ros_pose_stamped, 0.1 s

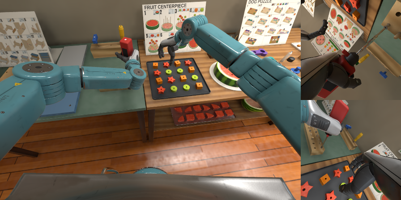R 666 -72 957, 0 0 -100, 80 60 0, 58, tips 16 10 124, 22 84 125, 4 83 125. L 670 155 1001, 60 80 0, -80 60 -1, 0, tips 20 -24 126, 20 -37 102, 5 -34 91. Base. Camera 134 1 1366, 56 1 -83, 2 -100 0
right_pose: {position: {x: 0.6660, y: -0.0723, z: 0.9573}, orientation: {x: 0.446, y: 0.895, z: 0.001, w: 0.001}}
right_gripper: {position: 0.0585}
right_thumb: {thumb_x: 0.0156, thumb_y: 0.0098, thumb_z: 0.1245}
right_index: {index_x: 0.0216, index_y: 0.0836, index_z: 0.1254}
right_middle: {middle_x: 0.0041, middle_y: 0.0830, middle_z: 0.1253}
left_pose: {position: {x: 0.6704, y: 0.1552, z: 1.0007}, orientation: {x: -0.318, y: 0.631, z: 0.314, w: 0.634}}
left_gripper: {position: 0.0000}
left_thumb: {thumb_x: 0.0204, thumb_y: -0.0244, thumb_z: 0.1262}
left_index: {index_x: 0.0199, index_y: -0.0374, index_z: 0.1020}
left_middle: {middle_x: 0.0052, middle_y: -0.0341, middle_z: 0.0909}
base: {forward: 0.0000, left: 0.0000, turn_left: 0.000}

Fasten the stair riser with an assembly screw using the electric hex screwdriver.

right_pose: {position: {x: 0.6657, y: -0.0723, z: 0.9575}, orientation: {x: 0.446, y: 0.895, z: 0.001, w: 0.001}}
right_thumb: {thumb_x: 0.0154, thumb_y: 0.0093, thumb_z: 0.1245}
right_index: {index_x: 0.0215, index_y: 0.0832, index_z: 0.1261}
right_middle: {middle_x: 0.0041, middle_y: 0.0832, middle_z: 0.1253}
left_pose: {position: {x: 0.6706, y: 0.1543, z: 1.0008}, orientation: {x: -0.319, y: 0.633, z: 0.313, w: 0.632}}
left_thumb: {thumb_x: 0.0245, thumb_y: -0.0411, thumb_z: 0.1239}
left_index: {index_x: 0.0189, index_y: -0.0308, index_z: 0.0967}
left_middle: {middle_x: 0.0043, middle_y: -0.0269, middle_z: 0.0746}
base: {forward: 0.0001, left: 0.0001, turn_left: 0.000}
